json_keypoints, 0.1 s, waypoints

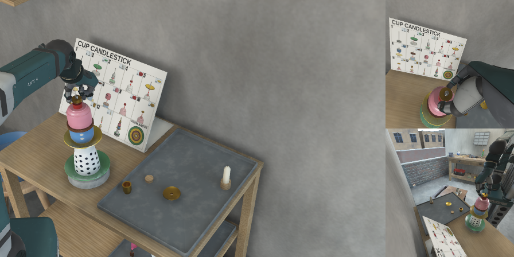R 199 467 322, -38 17 -91, 80 55 -24, 20, tips 14 23 124, 15 71 125, 7 44 68. Base. Camera 422 -650 1121, 8 76 -64, 100 -9 3
{"arm": {"points": [244.9, 446.8, 430.7, 182.8, 455.8, 326.4, 214.7, 477.8, 317.0], "thumb": [14.5, 22.6, 123.7], "index": [15.2, 70.8, 125.2], "middle": [6.7, 44.1, 68.4]}, "base": [0.0, 0.0, 0.000]}

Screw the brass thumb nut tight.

{"arm": {"points": [213.0, 493.3, 438.0, 188.7, 450.8, 326.5, 204.8, 488.1, 316.6], "thumb": [14.5, 21.8, 123.7], "index": [15.2, 72.3, 124.9], "middle": [6.7, 44.1, 71.9]}}
